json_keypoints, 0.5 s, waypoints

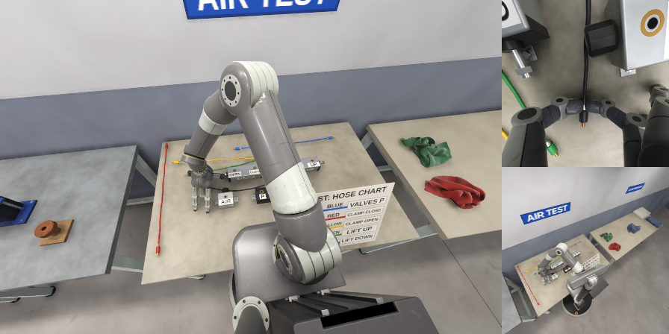R 451 293 8, -1 1 -100, -95 30 1, 1, tips 0 -16 157, 30 114 166, 0 9 159, -30 113 167. Base. Camera 9 145 849, 54 -9 -84, -16 -99 0
{"arm": {"points": [452.2, 292.3, 127.7, 461.1, 290.1, 7.5, 440.7, 296.5, 7.8], "thumb": [0.0, -15.6, 156.7], "index": [30.3, 113.7, 165.8], "middle": [0.0, 9.1, 158.7], "ring": [-30.3, 113.0, 166.6]}, "base": [0.0, 0.0, 0.000]}

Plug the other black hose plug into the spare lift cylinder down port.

{"arm": {"points": [451.2, 292.3, 165.1, 461.0, 289.4, 45.1, 442.0, 295.5, 45.1], "thumb": [0.0, -9.4, 154.9], "index": [30.3, 98.5, 175.3], "middle": [0.0, 0.2, 155.0], "ring": [-30.3, 99.3, 175.2]}, "base": [0.2, 0.0, 0.000]}
